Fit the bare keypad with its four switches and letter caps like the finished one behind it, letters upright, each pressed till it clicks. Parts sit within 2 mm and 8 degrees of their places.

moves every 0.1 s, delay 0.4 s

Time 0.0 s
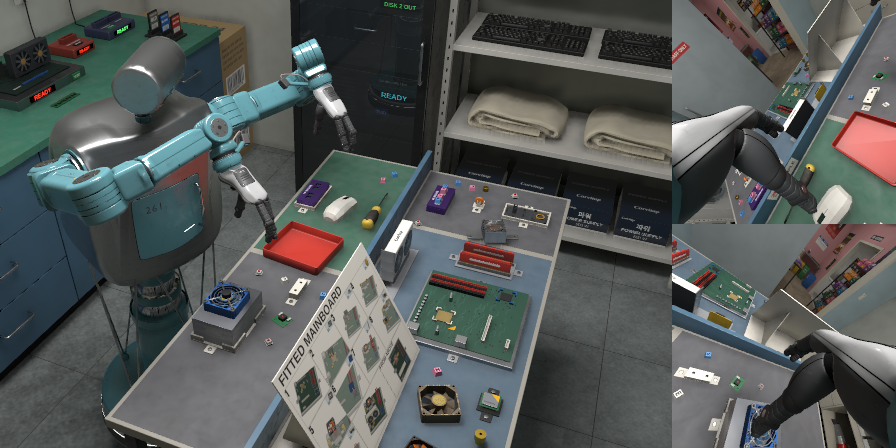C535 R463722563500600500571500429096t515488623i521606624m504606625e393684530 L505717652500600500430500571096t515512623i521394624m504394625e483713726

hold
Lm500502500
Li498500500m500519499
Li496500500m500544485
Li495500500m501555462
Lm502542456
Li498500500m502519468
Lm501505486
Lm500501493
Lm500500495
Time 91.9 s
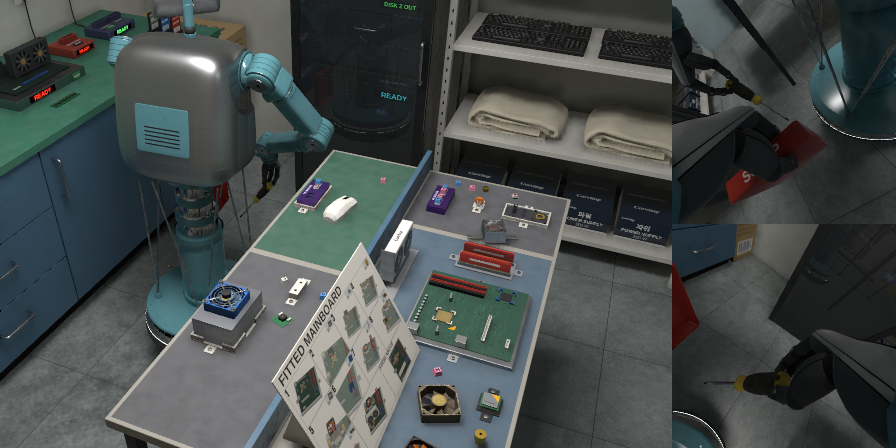C535 R442857819478596482541526587019t514528624i521561625m504564624e494772767 L384859829471595509409469529000t516464623i520449625m505449625e329753841

B531466584
Rt506538483m500489495 B531466585
B531466584
B532466583
B532466583
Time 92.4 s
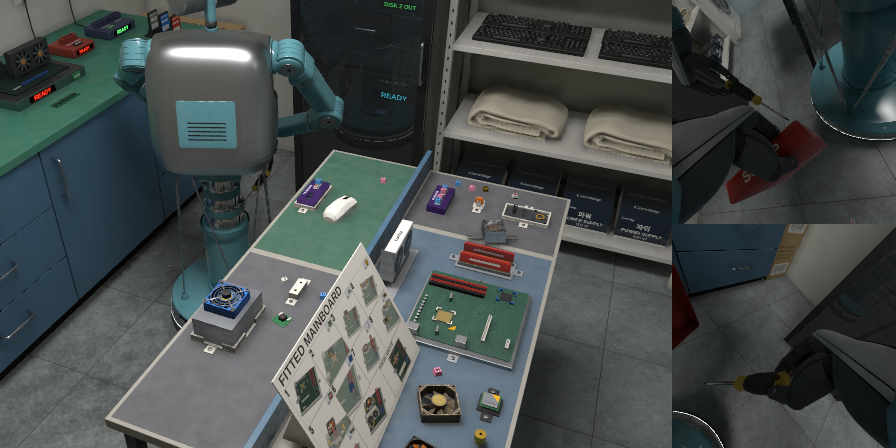C535 R438857843485596476513526596019t514528624i521561625m504564624e503772810 L379859835469595500405469500000t516464623i520449625m505449625e323753830

Lt502479492 B531466583
B530467581
B529468579
B528469577
B527469575
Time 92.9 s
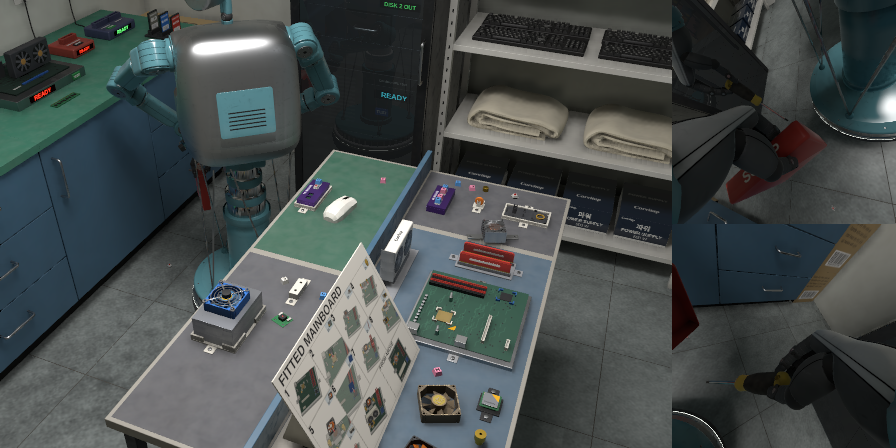C535 R423857868494596472479526594019t515528624i521561625m503563624e497772855 L371859840471595489411469467000t516464623i520449625m505449625e320753817

B527470572
B526472568
B524473565
B522475562
B521476558
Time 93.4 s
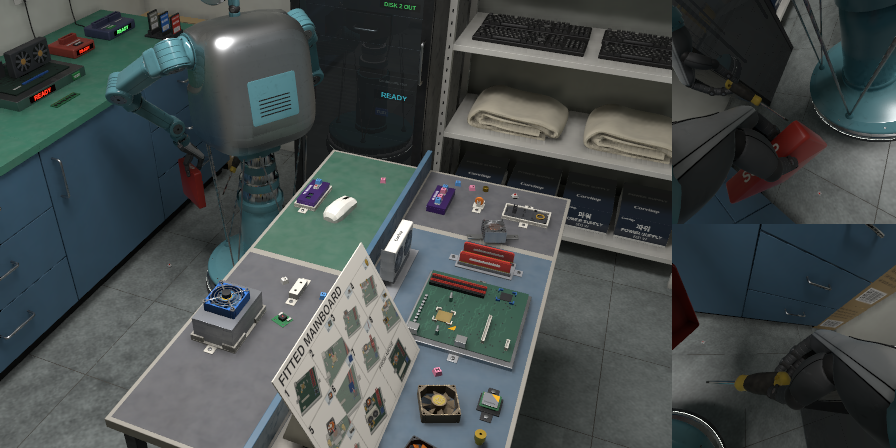C535 R405857884503596471452526583019t515528624i521561625m503563624e479772894 L364859842476595481425469442000t516464623i520449625m505449625e322753805

B519478553
B517480548
Rt503538483m501491496 B515482543
B514483539
B512485534
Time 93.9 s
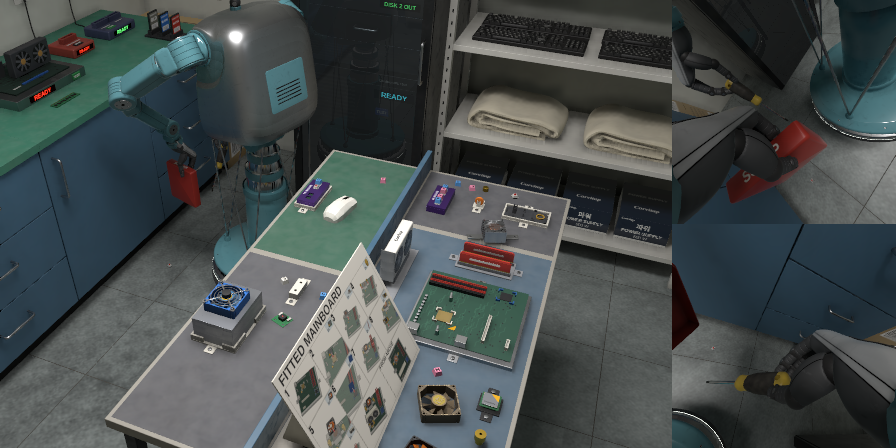C535 R386857893510596473433526569019t515528624i521561625m503563624e456772921 L357859842481595476441469425000t516464623i520449625m505449625e326753795

B510488528
B508491523
B506493517
B504495512
B502497506
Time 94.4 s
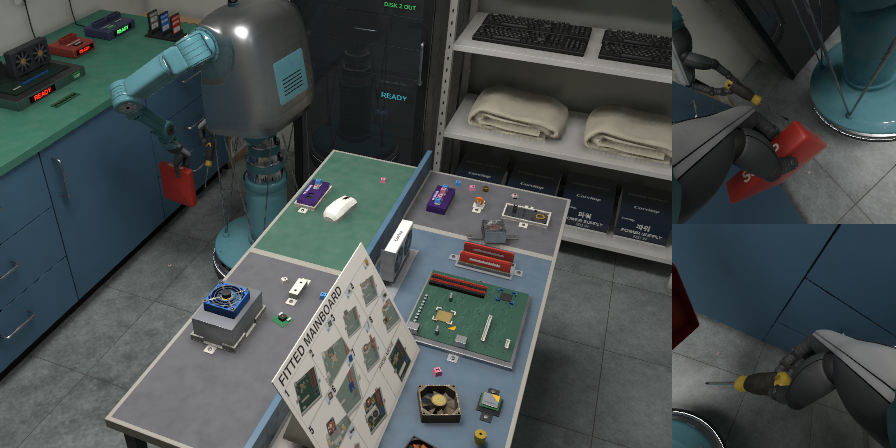C535 R374857896514596475422526557019t514528624i521561625m503564624e438772935 L353859841485595473454469417000t516464623i520449625m505449625e330753790

hold
hold
R500500500
R500503500e504506497 L500503500e501505498
R500508500e509515494 L501508500e501513494
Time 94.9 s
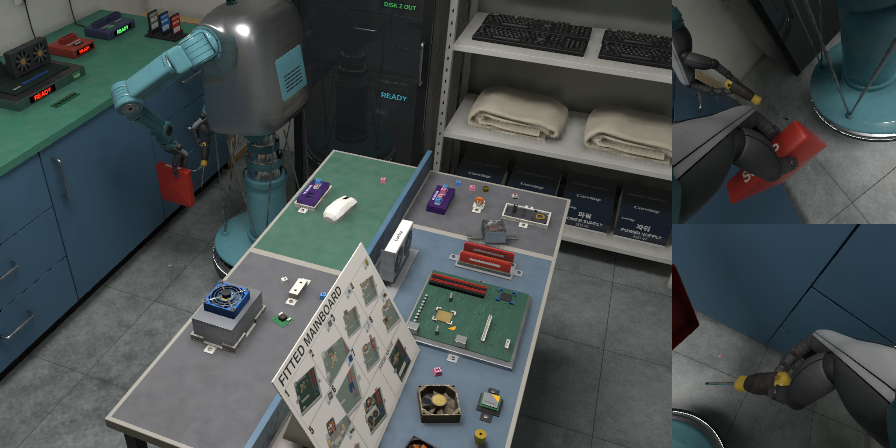C535 R369857896515596476419526553019t514528624i521561625m503564624e431772939 L352859840487595472459469414000t516464623i520449625m505449625e331753788

R501513499e511522493 L501513499e501520492
R501517499e511526493 L500517500e500525491
R501522500500500500500e510529492 L500522499e500529492
R501527500e509530491 L500526500500500500500e501532494
R500525500e507529492 L500525500e501531494
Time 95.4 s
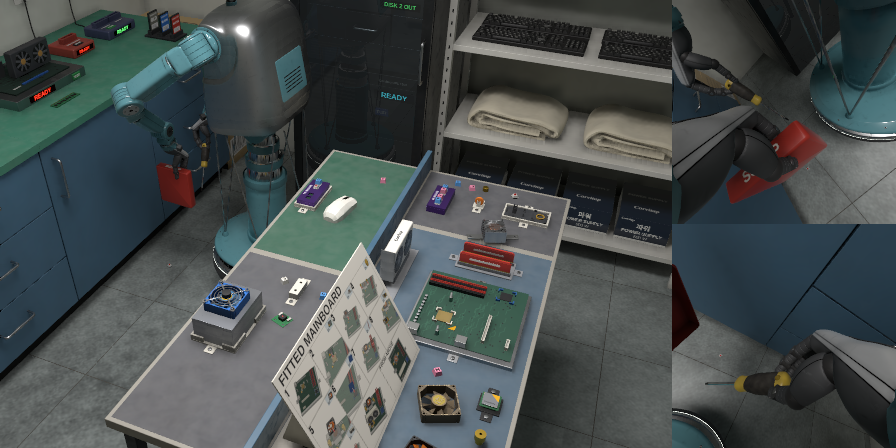C535 R369859896515596476419526552019t514528624i521561625m503564624e433775938 L352861840487595472459469414000t516464623i520449625m505449625e331755787

R500522500e505527495 L500522500500500500500e499528494
R500522500500500500500e505526496 L500521500e499527495
R500521500e504525496 L500520500e498526495
R500520500e504524496 L500520500500500500500e498526495
R500519500t506538483m501490496e504524497 L500520500e498526495
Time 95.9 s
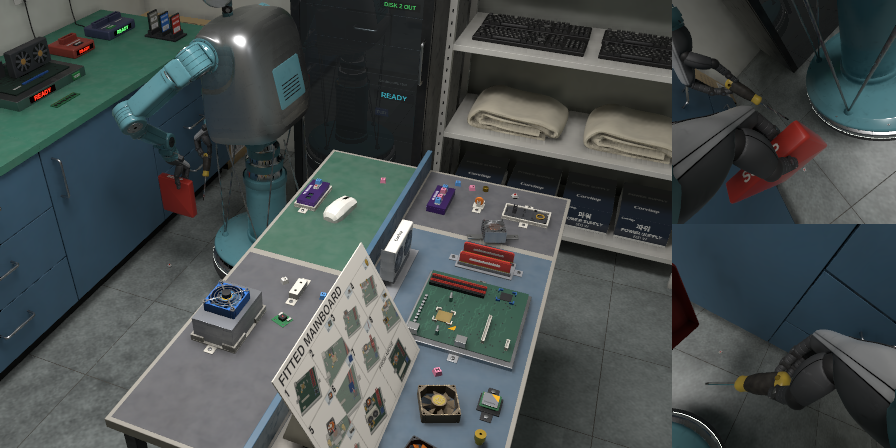C535 R369871896516596476419527552019t514528624i521561625m503564624e438790933 L352873840487595472459469414000t516464623i520449625m505449625e332771784

R500520500e504524497 L500521500e499527495
R500520500e504524497 L500520500e498526495
R501521499e504524496 L500520500e498526495
R500521500e503524495 L500521500e499526495
R500520500e503523496 L500520500e499526495
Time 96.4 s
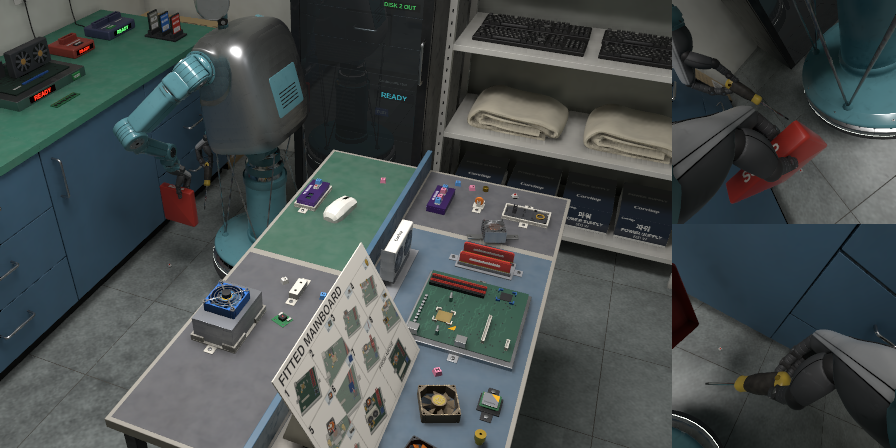C535 R370882896516596476419527552019t514528624i521561625m504564624e440803931 L352885840488595472459469414000t516464623i520449625m505449625e331785781

R500519500e503523496 L500519500t501479492m500508496e498525495
R499521500e503523494 L500521500e499526496
R500521500e504523494 L500521500e500526496
R500520500e504522494 L500520500e500526495
R500519500e504522494 L500519500e500526495
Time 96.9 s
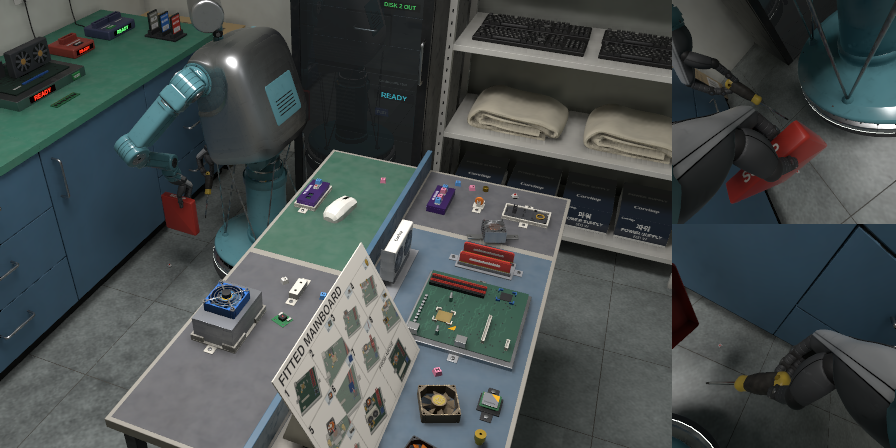C535 R370894896516596476419527552019t515528624i521561625m504563624e442816929 L353896840488595472459469414000t516464623i520449625m505449625e330799779

R499519500e504522492 L500519500e500526495
R499519501e505522491 L499519500e501526495
R500517500e506521490 L499517500e501526494
R499512500e506519490 L499512501e501523493
R499507500e506512489 L498507501500500501500e503515494
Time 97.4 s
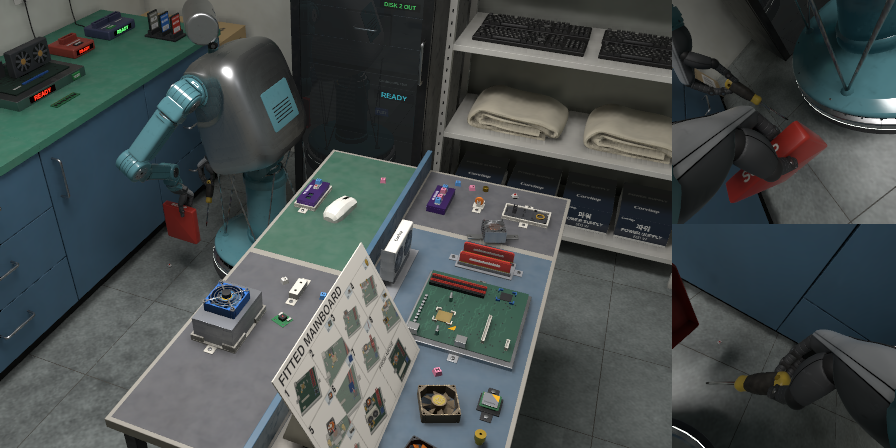C535 R370905896516596476419527552019t515528624i521561625m504563624e444828926 L353907840488595472459469414000t515464623i520449625m504449625e330813777

R499502501500500501500e504504490 Le504507496
hold
R500501500
hold
hold
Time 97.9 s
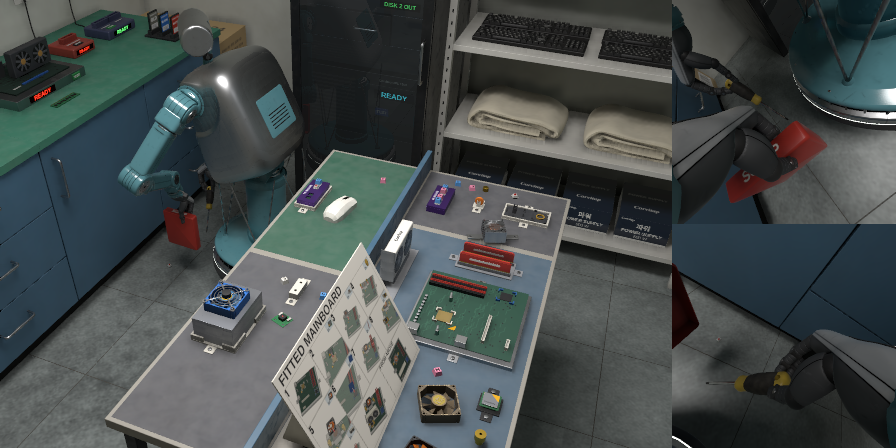C535 R369912896516596476419527552019t515528624i521561625m504563624e447838921 L352914840488595472459469414000t515464623i520449625m504449625e331825773

R501504499500501500500 L501504499
R503509498 L503509499501499500500
R505518496500502501500 L505517498501498500500
R507525495500503501500 L506523497500498501500
R508529494500504501500 L507527498500498501500
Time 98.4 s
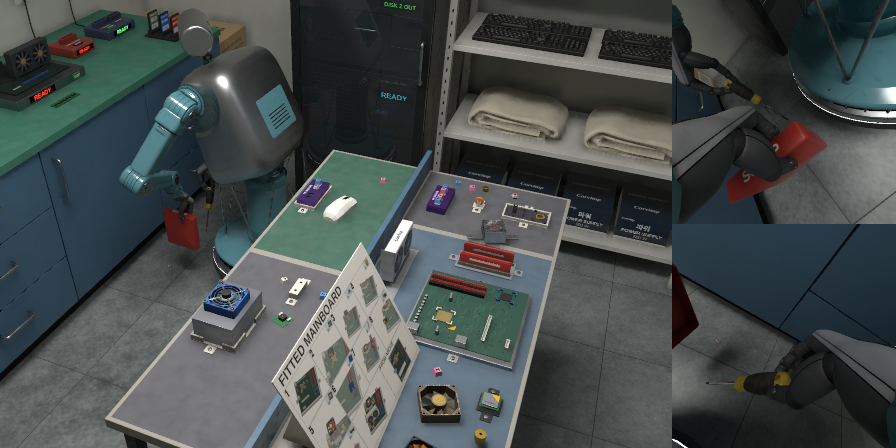C535 R369912896515596476419526552019t515528624i521561625m504563624e448838920 L352914840487595472459469414000t515464623i520449625m504449625e331826773

R508529494500504502500 L509528498500497500500
R508529494500504502500 L508529497500497500500
R508530494500504501500 L508529497500497500500
R508530494500504501500 L508529497500497500500
R508529494500504502500e489503486 L508527498
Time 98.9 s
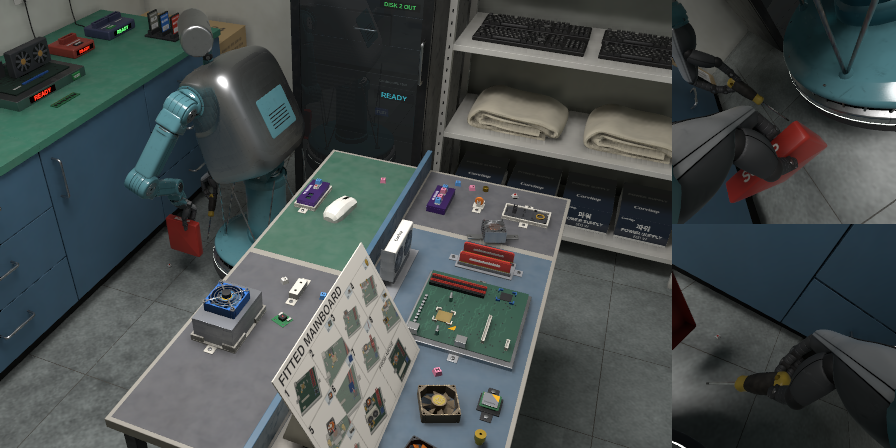C535 R371922894513596475421525556019t515528624i521561625m504563624e447839915 L354924839487595472462469413000t515464623i520449625m504449625e336829775

R507525495500503501500 L507523498501498500500
R505519496500502501500 L506519498501498500500
R503513497500502501500 L504514498
R503509498 L502508499500499500500
L501503500
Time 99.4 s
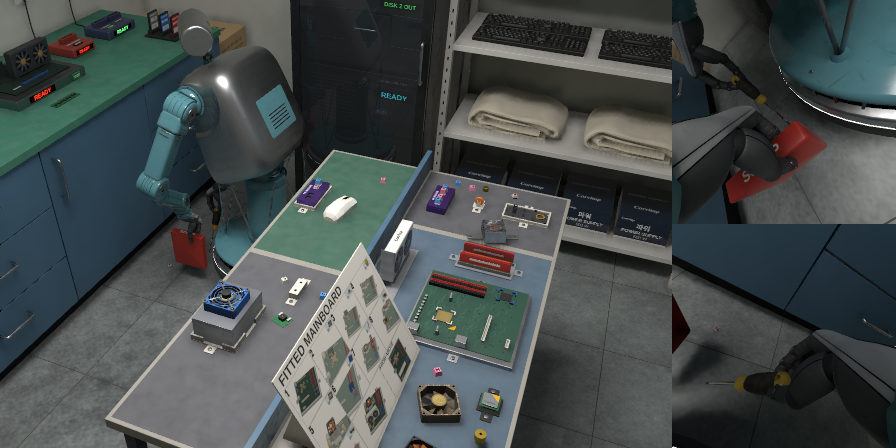C535 R376938891508596475425523562019t515528624i521561625m504563624e444840906 L359940838489595471466469411000t515464623i520449625m504449625e344835782

L500501500
R500500500
L500500500
hold
hold
